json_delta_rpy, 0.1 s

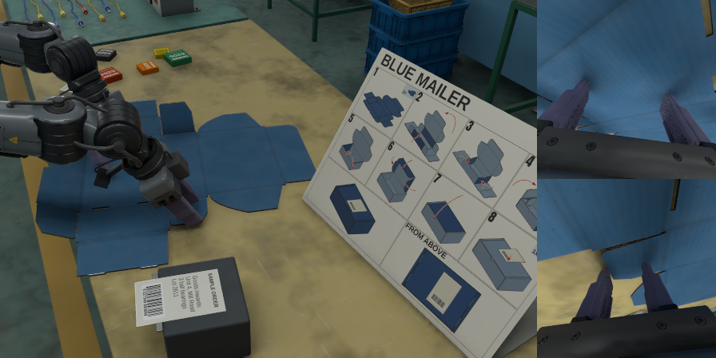R 708 -178 873, 46 9 -89, 1 99 11, 40. L 596 11 870, 33 -32 -89, 69 72 0, 94. Base. Camera 691 -920 1489, 16 78 -60, 98 -20 0

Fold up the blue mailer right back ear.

{"right": {"position": {"x": 0.3, "y": 1.1, "z": 8.0}, "rotation": {"roll": 2.4, "pitch": 0.1, "yaw": -0.1}, "grip": 0.42}}
